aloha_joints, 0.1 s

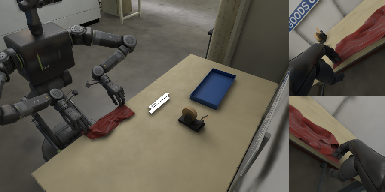R joints 85 38 -115 132 2 -90 109, 446 -112 805, 40 -1 -92, 92 0 40, 35, tips 15 22 124, 24 71 125, 6 72 126, -10 40 66, -21 39 60. L joints 78 48 -108 134 -2 -85 102, 446 148 805, 40 1 -92, -92 0 -40, 35, tips 15 -22 124, 24 -71 125, 6 -72 125, -10 -40 66, -21 -39 60. Torso joints 224. Base. Camera 1103 -429 1592, -48 60 -64, 78 63 0
[1.361, 0.839, -1.880, 2.331, -0.033, -1.480, 1.773, 0.36, 0.015, -0.022, 0.124, 0.024, -0.071, 0.125, 0.006, -0.072, 0.125, -0.010, -0.040, 0.066, -0.021, -0.039, 0.060, 1.487, 0.665, -2.009, 2.296, 0.042, -1.575, 1.905, 0.37, 0.015, 0.022, 0.124, 0.024, 0.071, 0.125, 0.006, 0.072, 0.126, -0.010, 0.040, 0.066, -0.021, 0.039, 0.060, 0.224, 0.000, 0.000, 0.000]

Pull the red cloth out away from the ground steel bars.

[1.227, 0.805, -1.994, 2.268, -0.530, -1.591, 1.897, 0.26, 0.016, -0.030, 0.122, 0.024, -0.067, 0.124, 0.006, -0.068, 0.124, -0.010, -0.041, 0.065, -0.021, -0.039, 0.058, 1.357, 0.614, -2.127, 2.232, -0.416, -1.738, 1.994, 0.27, 0.015, 0.029, 0.123, 0.024, 0.067, 0.125, 0.006, 0.068, 0.125, -0.010, 0.040, 0.064, -0.022, 0.039, 0.059, 0.223, 0.000, 0.000, 0.000]
